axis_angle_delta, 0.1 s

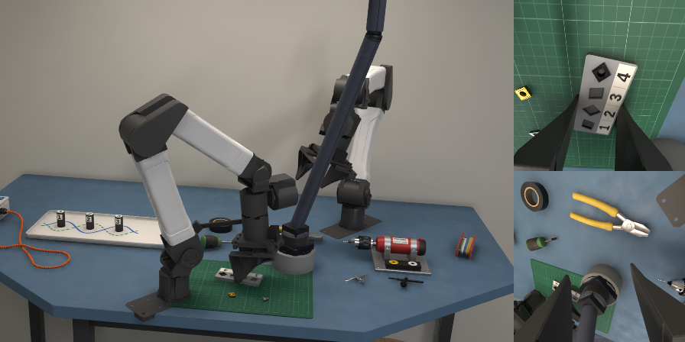R 71 -124 168, 21 27 -94, -46 -82 -34, 68. L 26 145 15, -10 -7 -99, 52 -85 0, 45. Camera -878 1009 669, 67 -67 -31, -69 -72 5

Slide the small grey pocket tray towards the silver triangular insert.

right position: -1.2 0.3 -0.2; rotation: -0.20 -0.23 0.95 5.5
left position: -0.5 0.0 0.4; rotation: -0.27 0.07 -0.96 2.3; gripper: 4.2
